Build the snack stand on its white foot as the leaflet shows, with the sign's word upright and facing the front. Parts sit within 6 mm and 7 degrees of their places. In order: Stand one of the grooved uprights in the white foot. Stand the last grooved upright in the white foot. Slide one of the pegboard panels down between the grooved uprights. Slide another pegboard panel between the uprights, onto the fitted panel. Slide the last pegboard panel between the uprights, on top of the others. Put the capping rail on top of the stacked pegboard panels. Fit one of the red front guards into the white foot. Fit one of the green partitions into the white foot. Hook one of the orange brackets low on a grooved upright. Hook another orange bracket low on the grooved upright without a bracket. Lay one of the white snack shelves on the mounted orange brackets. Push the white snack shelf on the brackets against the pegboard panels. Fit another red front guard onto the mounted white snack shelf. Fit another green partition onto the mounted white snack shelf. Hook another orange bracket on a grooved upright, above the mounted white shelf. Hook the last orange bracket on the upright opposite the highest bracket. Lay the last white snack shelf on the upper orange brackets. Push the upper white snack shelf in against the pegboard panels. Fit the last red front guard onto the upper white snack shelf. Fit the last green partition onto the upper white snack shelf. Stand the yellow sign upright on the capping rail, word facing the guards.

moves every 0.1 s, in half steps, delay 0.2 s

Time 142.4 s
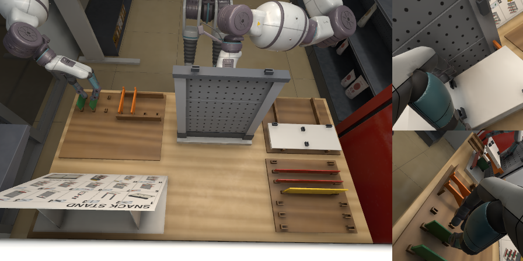C562 R402672378503596473600497500015t521540653i530575655m506576654e358592494 L531656367503600506501494600119t521512652i530371654m506372654e637626427

L500490504484500502500
L500484508476500502500
L502480510470500502500e520500514
L500478508466500503500e520500516
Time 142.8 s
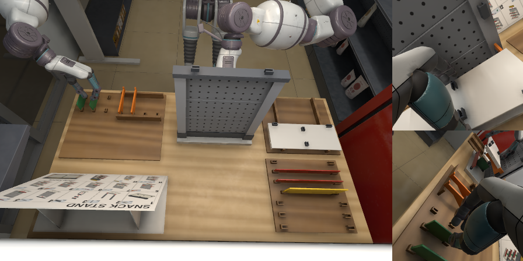C562 R402672378503596473600497500015t521540653i530575655m506576654e358592494 L531654367502600495501505600119t521512652i530372654m506372654e639626429

L500480506464500501500e516506518
L500482502464500501500e514510518
L500486500464500501500e512512518
L500486498464500501500e510512518
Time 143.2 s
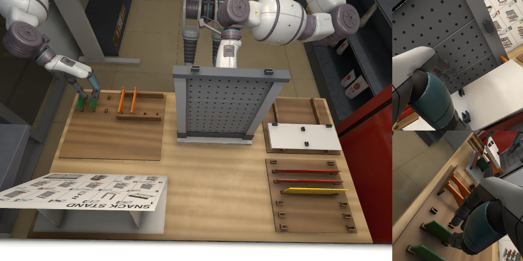C562 R402672378503596473600497500015t521540653i530575655m506576654e358592494 L531650367501595469501531595119t521512652i530372654m506372654e643627432

L500486496464500501500e510512518
L500492492468500501500e508514516
L500496490474500500500e504512514
L500498488480500500500e502508510
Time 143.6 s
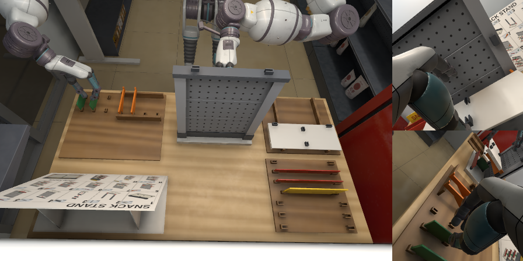C562 R402672378503596473600497500015t521540653i530575655m506576654e358592493 L531646366500584446502554584119t521513652i530372654m506372654e645630436

L500502488486500500500t500499500e502504506
L500508488
L500506488496500500500
hold
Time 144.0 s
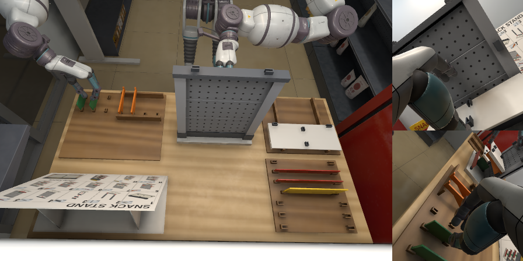C562 R402672378503596473600497500015t521540653i530575655m506576654e358592493 L531646363500578438502562578119t522512652i530372654m506372654e645631437

L500502502
hold
L500500504
L500494506504500500500
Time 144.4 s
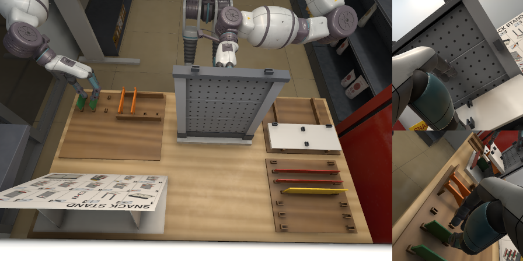C562 R402672378503596473600497500015t521540653i530575655m506576654e358592494 L531646362500578437502563578119t521512652i530372654m506372654e645631438

L500488510508500500500
L500486510508500500500
L500488508
L500494506502500500500
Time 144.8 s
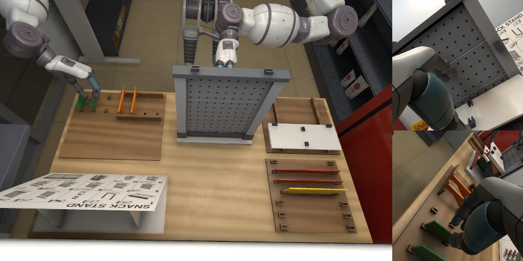C562 R402672378503596473600497500015t521540653i530575655m506576654e358592494 L531645364500580440502560580119t521512652i530372654m506372654e645631437

hold
L500500500
hold
L500494502t500493501i500503500m500503500
L504480508t500490501i500506500m500506500
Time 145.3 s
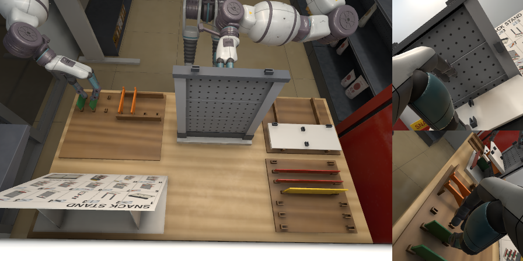C562 R402672378503596473600497500015t521540653i530575655m506576654e358592494 L531644365500581441502559581119t521512652i530372654m506372654e645630437

L518466514t500488501i500509500m500509500e516480498
L544456513t500489500i500509500m500510500e542466509
L570454511t500489500i500510500m500511500e566456529
L590460503t500489500i500510500m500511500e585448547
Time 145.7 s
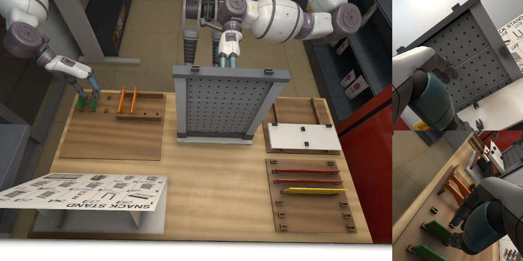C562 R402673378503596473600497500015t521540653i530575655m506576654e358592494 L537636368500581441502559581094t522497653i530383655m506383654e649626437

L602470494t500489500i500511500m500511500e591440559
L604482482t500488500i500511500m500511500e591440567
L602492472t500489500i500511500m500511500e583440571
L599504462t500491500i500511500m500511500e571446569
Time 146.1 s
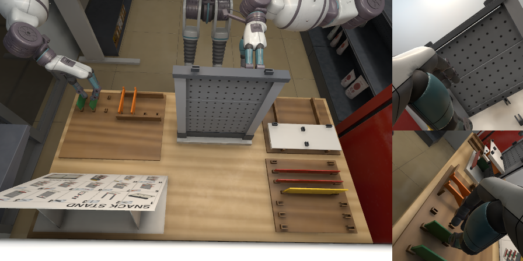C562 R402672378503596473600497500015t521540653i530575655m506576654e358592494 L556630366500581441502559581070t522485653i530396654m506395654e668614449

L595512454502500500500t500492500i500511500m500511500e557452563
L587522445504500500500t500492500i500511500m500511500e541460549
L581528435506500502500t500492500i500511500m500511500e529466534
L575536429510500502500t500491500i500511500m500511500
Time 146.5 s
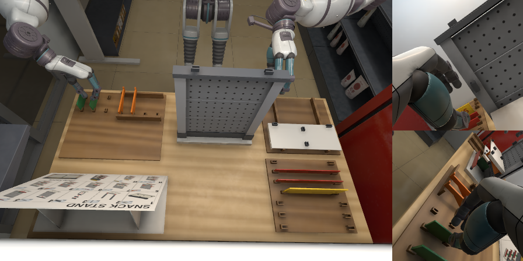C562 R402672378503596473600497500015t521540653i530575655m506576654e358591494 L577633357500582442502558582045t522474653i530409655m506409654e681604462

L569540425512500500500t500491500i500511500m500511500
L563540421512500500500t500490500i500505500m500505500
L557546421512500500500t500497500i500505500m500505500
L555548419512500500500t500497500i500503500m500504500e488498476
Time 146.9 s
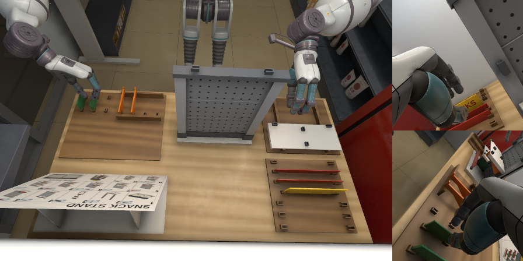C562 R402672378503596473600497500015t521540653i530575655m506576654e358591494 L593641341500586450501550586022t522464653i530422655m506421655e683600464

L553548419512500500500i500502500m500501500e486498470
L551552419512500500500t500492498i500504499m500502499e479502464
L547560421512500500500t500498500i500501500m500501500
L545562423512500500500t500498500i500502500m500501500
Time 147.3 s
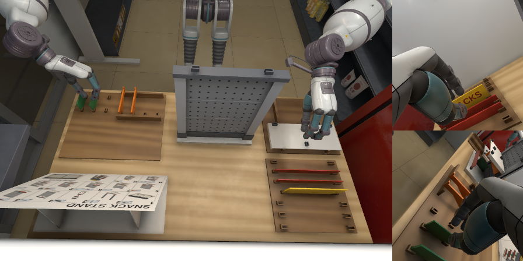C562 R402673378503596473600497500015t521540653i530575655m506576654e358592493 L605652324500591458501542591015t522460653i530425655m506424654e679600458

L541570431510500500500t500503501i500499501
L533576443508500500500t500501500i500499500
L523576460506500500500i500499500
L512562478504500498500t500499500e480518480
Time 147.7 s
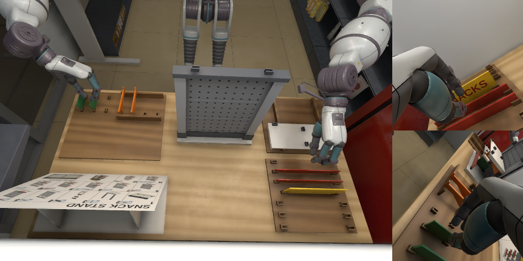C562 R402672378503596473600497500015t521540653i530575655m506576654e358592493 L615669309500594466501534594014t522459653i530425655m506425654e673604450

L502544492e488514488
L498522500e494510496
L496508502
hold
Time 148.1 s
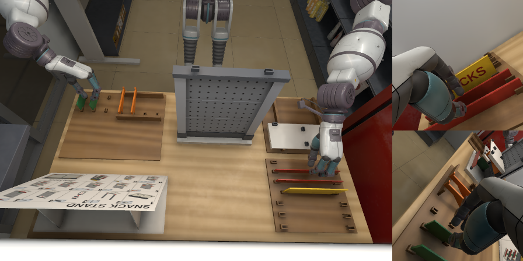C562 R402672378503596473600497500015t521540653i530575655m506576654e358592493 L616676307501595468502532595013t522459653i530425655m506425654e670607447

hold
hold
L500516500
L500530500
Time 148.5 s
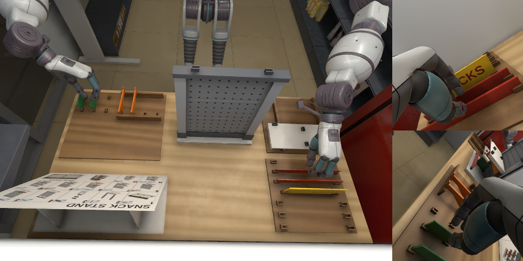C562 R402672378503596473600497500015t521540653i530575655m506576654e358592494 L616676307501595467502533595013t522458653i530425655m506425654e670607447

L500538500
L502530498500498502500
L502518500
L500506502500500500500
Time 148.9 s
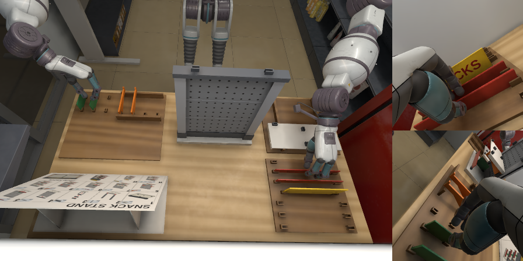C562 R402672378503596473600497500015t521540653i530575655m506576654e358592494 L616684307500595468501532595013t522458653i530425655m506425654e668610447

L500498500
hold
Lt500499500i500502500m500502500
Lt500495500i500505500m500505500
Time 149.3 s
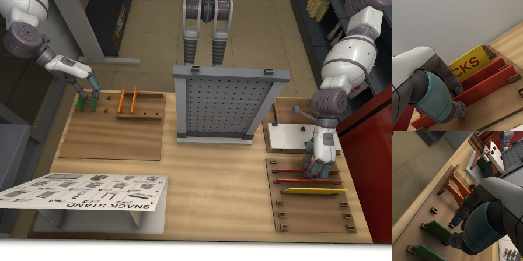C562 R402672378503596473600497500015t521540653i530575655m506576654e358592494 L616684307500595468501532595013t522458653i530425655m506425654e668611447

Li500505500
Lt500495500i500506500m500505500
Lt500496500i500506500m500505500
Lt499500500i500506500m500505500
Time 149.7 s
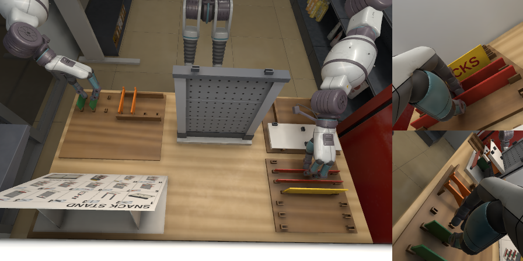C562 R402672378503596473600497500015t521540653i530575655m506576654e358592494 L616684307500595468501532595004t522454653i530430655m506430655e668611447

Lt500496498i500503498m500501499
Lt501488496i499506497m500502498
Lt502481493i499510495m500504497
Lt502481493i499512495
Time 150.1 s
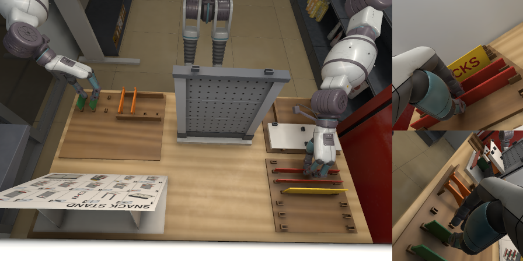C562 R402672378503596473600497500015t521540653i530575655m506576654e358592494 L616684307500595468501532595001t522453653i530433655m506432654e668611447

L500496500m501505497
L500480500t502483494
L500462502
L500444510m500505498e518466506
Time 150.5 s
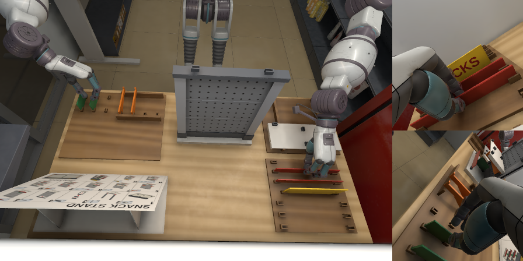C562 R402672378503596473600497500015t521540653i530575655m506576654e358592494 L616681307500595468501532595000t522452653i529433654m506432654e669610447

L498436524
L493428548502500500500
L491432574
L487434588504500500500
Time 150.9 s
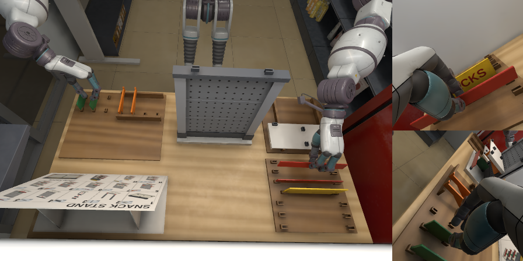C562 R402672377503596473600497500015t521540653i530575655m506576654e358592494 L615669313500595468501532595000t522452653i529433654m506432654e674603451

L482438594
L475442594504500500500e537460547
L469446592506500500500e531460540
L459446587508500500500
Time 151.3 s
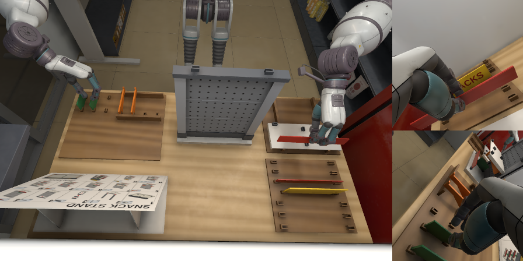C562 R402672378503596473600497500015t521540653i530575655m506576654e358592494 L612655332501595469501531595000t522452653i529433654m506432654e683595462

L451446583
L439446577506500500500
L427448569508500502500
L415452557508500500500e487496466
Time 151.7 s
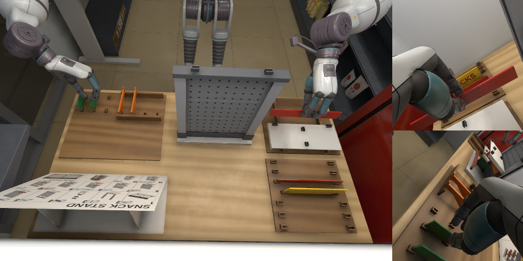C562 R402672378503596473600497500015t521540653i530575655m506576654e358592493 L601644350501596472500528596000t522452653i529433654m506432654e687590468

L407458548508500500500
L399466540
L395472534506500500500
L390480528506500500500e439522411
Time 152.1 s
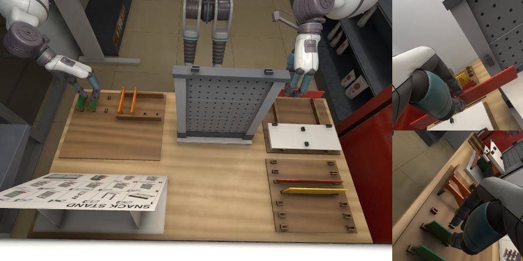C562 R402672378503596473600497500015t521540653i530575655m506576654e358592493 L579634362500597476500524597000t522452653i529433654m506432654e682592458

L388486524506500500500e431522407
L386494522e421528409
L388504520504500500500e413532413
L390514520e409534419
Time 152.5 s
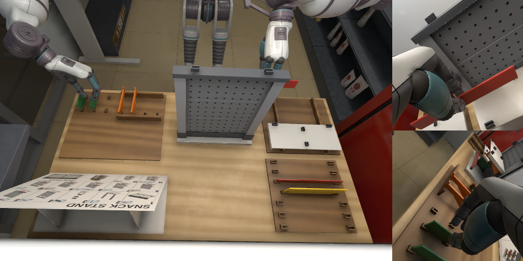C562 R402672378503596473600497500015t521540653i530575655m506576654e358592493 L558632367500598479500521598000t522452653i529433654m506432654e668597439

L394524518e409536429
L412536515e421538449
L434544511e439536469
L464548507e466530489
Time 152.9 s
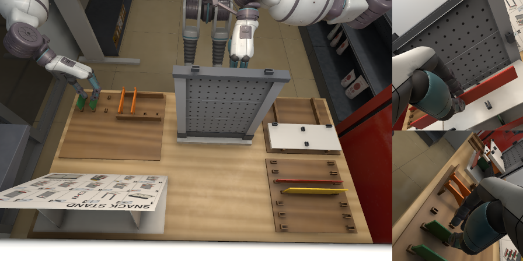C562 R402672377503596473600497500015t521540653i530575655m506576654e358592494 L536637371500598480500520598000t522452653i529433654m506432654e649605425

L486540504
L498524502
hold
hold
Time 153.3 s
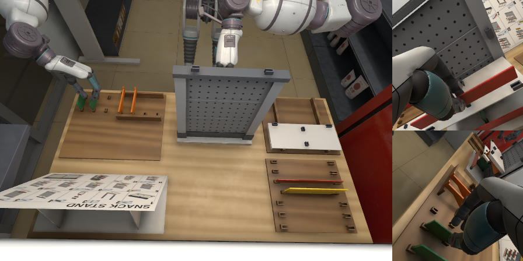C562 R402672378503596473600497500015t521540653i530575655m506576654e358592493 L531645372500598480500520598000t522452653i529433654m506432654e644610423

hold
L500502500502500500500
R500502500 L500504498
R500504500 L500508498502500498500
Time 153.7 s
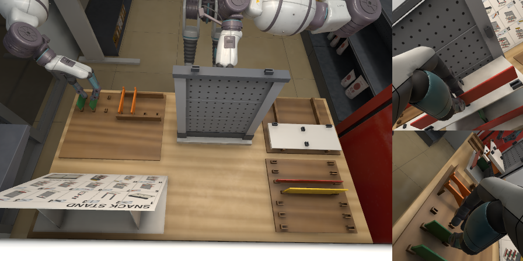C562 R402672378503596473600497500015t521540653i530575655m506576654e358592494 L531645372500598481500519598000t522452653i529433654m506432654e645610424

R500506500 L500512498
R500508500 L498510498
R500510502 L498510498
R500512502 L500508500
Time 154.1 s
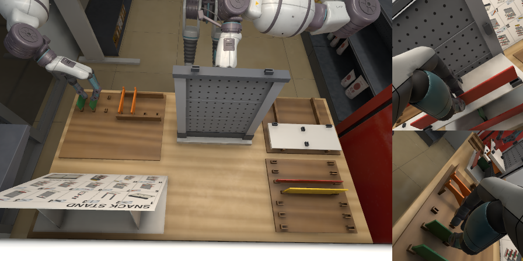C562 R402674378503596473600497500015t521540653i530575655m506576654e358592493 L531647371501598482500518598000t522452653i529433654m506432654e644611424

R500512500 L500508500
R500510500 L500508500
R500510500 L500508500
R500512500 L500508500
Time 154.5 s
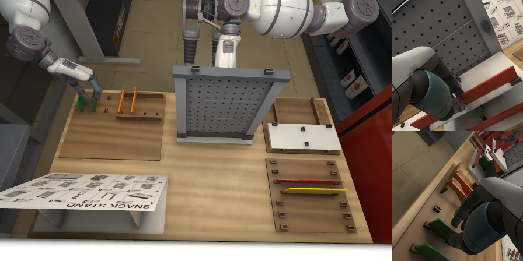C562 R402676378503596473600497500015t521540653i530575655m506576654e358593493 L531649371501598482500518598000t522452653i529433654m506432654e644612424

R500512502 L500506500
R500512502 L500504500
R500512500 L500502500500498500500
R500510500 L500502500500494500500
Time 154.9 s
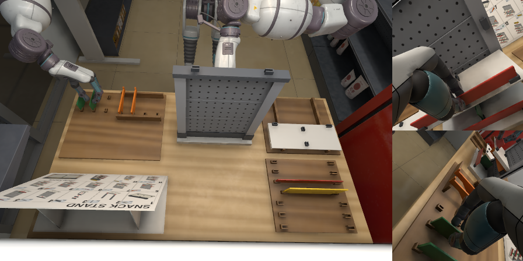C562 R402679378503596473600497500015t521540653i530575655m506576654e359594493 L531651371501598482500518598000t522452653i529433654m506432654e644613424

R500508500 L500502500500492500500
L500504500500494500500
L500506500500496500500
hold
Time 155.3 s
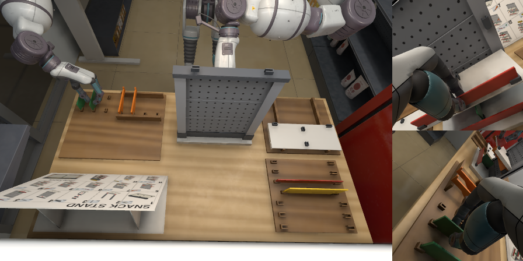C562 R402680378503596473600497500015t521540653i530575655m506576654e359595493 L531651371502598482496518598000t521452653i529434654m506432654e642614424

hold
hold
Rt500503500i500497500m500498500 Lt501489496i500507497m500504498
Rt500506500i500495500m500495500 Lt500497499i500502499m500501499
Ri500494500 Lt500501500i500499500m500499500
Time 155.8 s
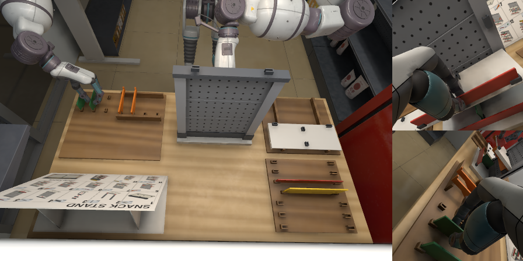C562 R402680378503596473600497500014t521541653i530575655m506576654e359595493 L531651371502598482495519598000t521452653i530434654m506432654e642614424

Rt500505500i500494500m500495500
Rt500505500i500494500m500495500 Lt500501500i500499500m500499500
Rt500505500i500495500m500495500 Li500499500m500499500
Rt500500499i500499499m500495500 Lt500504500i500496500m500496500
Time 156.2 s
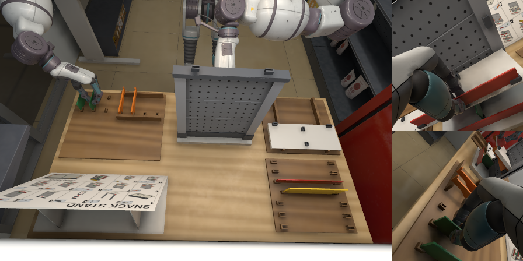C562 R402680378503596473600497500002t521547654i530569655m506570654e359595493 L531652371502598482495518598003t521454653i530432654m505430654e642614424

Rt500506498i500495498m500499499 Lt500504500i500496500m500496500
Rt501513495i500491496m501498498 Li500496500
Rt502519494i500488496m501497498 Li500497500
R500494500t502518494m500496498 L500494500m500499500
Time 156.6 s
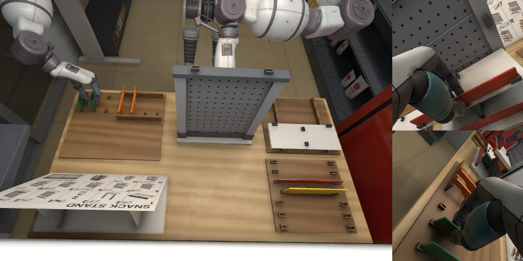C562 R402680378503596473600497500000t521547653i530567655m506568654e359595493 L531652371502598482495518598011t521458653i530428654m505426654e642614424

R500478500m500496498 L502478500e500484492
R502460498i499488495 L502464500e500476488
R512446498 L502454500e498476490
R526436498 L510452500e504476494
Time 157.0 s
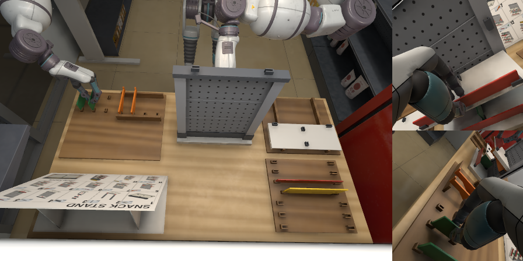C562 R402676378503596473600497500000t522548653i531567655m506568654e358593493 L531647371502598481495519598012t521458653i530426654m505425654e642612422

R550430493 L530446496e524468504
R572432491 L556448493e546464519
R586436487 L582456487e569462537
R592444487 L598468480e581464553
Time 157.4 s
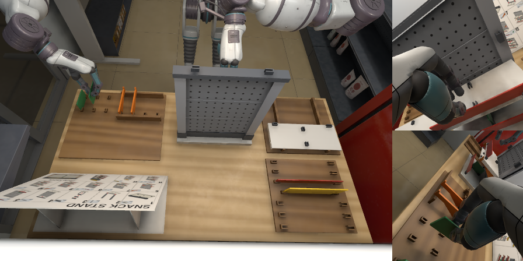C562 R412661376503596473600497500000t522548653i531567655m506568654e358590492 L537636370502598482495519598012t521458653i530426654m505425654e648605424

R596452486500498500500 L602484476e583468565
R596452486 L602494474e579470571
R596456486e515514458 L602508472502500500500e573474573
R598462486500500498500e519516452 L600520470e565480573
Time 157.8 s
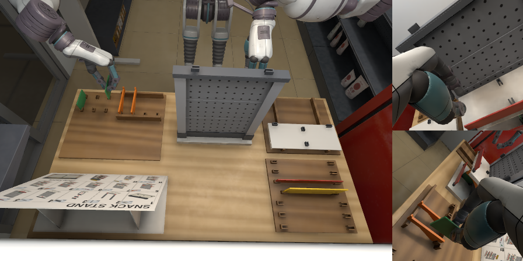C562 R435649373502596473600498500000t522548653i531567655m506568654e360593485 L561632365502598482495518598012t521458653i530426654m505425654e665598437

R600460484498500498500 L597526466504502500500e557480569
R602464486 L595534464506502500500e547482563
R602468488500500498500 L591542465506502500500e539486555
R600464486 L589542463506502502500e533486549
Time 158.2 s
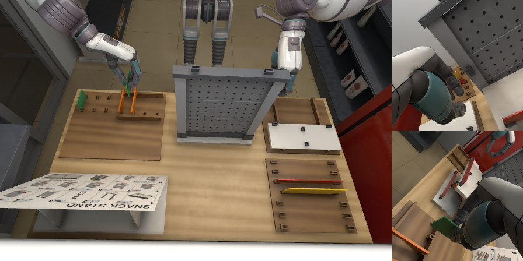C562 R454642371503596473600497500000t522548653i531567655m506568654e365597473 L580638359502599485496515599012t521458653i530426654m505425654e677594451

R600470488498500498500 L587552465508504502500
R602470488 L583554463508504500500
R602472488 L581558465508502500500
R604474486 L577562465506502502500
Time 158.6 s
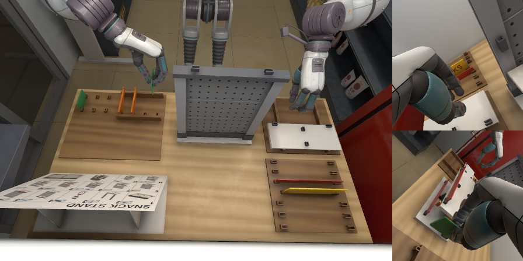C562 R476635368503596472600496500000t522548653i531567655m506568654e373602459 L599648352502600491498509600012t521458653i530426654m505425654e683592460

R604480482 L575568465506504502500
R606488480498498498500e561512427 L570572469506504500500e502504508
R606494480m500494497 L558576475504502500500e498508500
R604500480 L542574481504500500500
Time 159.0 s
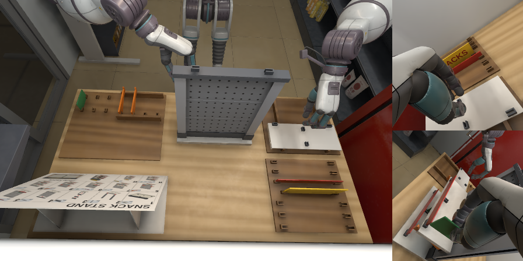C562 R499631364504596472600496501000t522548653i531567655m506568654e386605443 L615662345501600497501503600012t521458653i530426654m505425654e684593463

R602510480 L522564492502500500500
R594520481 L506542498
R574530485 L500520500
R550538491498500498500
